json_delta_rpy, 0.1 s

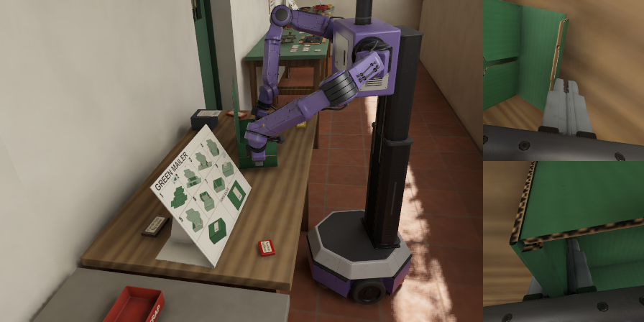R 500 -149 27, 37 -1 -93, 2 100 -1, 13. L 496 225 54, -1 -53 -85, 1 85 -53, 4. Base. Camera 516 1535 781, 3 -88 -48, -100 1 -8

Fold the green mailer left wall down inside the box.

{"right": {"grip": 0.00}, "left": {"position": {"x": 0.3, "y": -11.0, "z": 7.6}, "rotation": {"roll": -0.2, "pitch": 0.0, "yaw": 0.2}, "grip": 0.47}}
